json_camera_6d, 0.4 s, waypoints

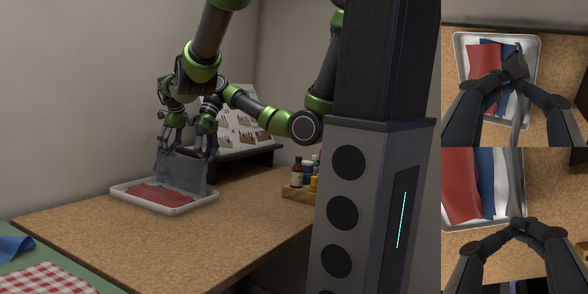R -49 39 1287, -2 97 24, 61 -18 77, 0, tips 0 -3 141, 12 3 143, -12 6 145. L -190 13 1390, -27 96 7, 58 10 81, 0, tips 0 5 142, 12 -6 145, -12 -7 145. Base. Camera 1226, 6 -98 -19
{"right": {"position": [-0.049, 0.039, 1.287], "rotation": [-0.794, -0.162, 0.586, 0.608, -0.184, 0.772], "gripper": 0.000, "thumb": [0.000, -0.003, 0.141], "index": [0.012, 0.003, 0.143], "middle": [-0.012, 0.006, 0.145]}, "left": {"position": [-0.190, 0.013, 1.390], "rotation": [-0.771, -0.261, 0.580, 0.575, 0.105, 0.811], "gripper": 0.000, "thumb": [0.000, 0.005, 0.142], "index": [0.012, -0.006, 0.145], "middle": [-0.012, -0.007, 0.145]}, "base": [0.000, 0.000, 0.000]}

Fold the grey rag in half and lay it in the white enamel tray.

{"right": {"position": [-0.058, 0.054, 1.280], "rotation": [-0.793, -0.168, 0.585, 0.609, -0.248, 0.754], "gripper": 0.001, "thumb": [0.000, 0.009, 0.135], "index": [0.012, -0.004, 0.140], "middle": [-0.012, -0.006, 0.139]}, "left": {"position": [-0.199, 0.026, 1.382], "rotation": [-0.781, -0.260, 0.568, 0.597, -0.042, 0.801], "gripper": 0.000, "thumb": [0.000, -0.008, 0.135], "index": [0.012, 0.005, 0.139], "middle": [-0.012, 0.005, 0.139]}, "base": [0.000, -0.001, 0.000]}
